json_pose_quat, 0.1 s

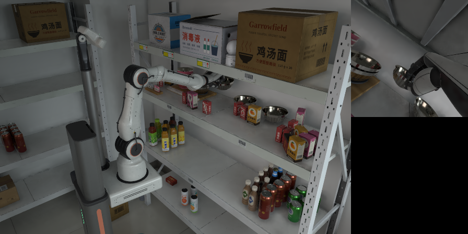R 778 195 137, 67 22 -71, 67 24 70, 2, tips 21 55 176, 34 78 178, 9 78 178, -14 61 79, -31 59 72. Camera -386 -1224 768, 46 78 -43, 85 -52 -3
{"arm": {"position": [0.778, 0.195, 0.137], "rotation": [0.225, 0.538, 0.754, 0.303], "gripper": 0.002, "thumb": [0.021, 0.055, 0.176], "index": [0.034, 0.078, 0.178], "middle": [0.009, 0.078, 0.178], "ring": [-0.014, 0.061, 0.079], "little": [-0.031, 0.059, 0.072]}}

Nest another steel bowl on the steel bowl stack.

{"arm": {"position": [0.766, 0.231, 0.155], "rotation": [0.233, 0.540, 0.745, 0.315], "gripper": 0.000, "thumb": [0.022, 0.070, 0.171], "index": [0.032, 0.072, 0.175], "middle": [0.008, 0.070, 0.174], "ring": [-0.015, 0.061, 0.079]}}
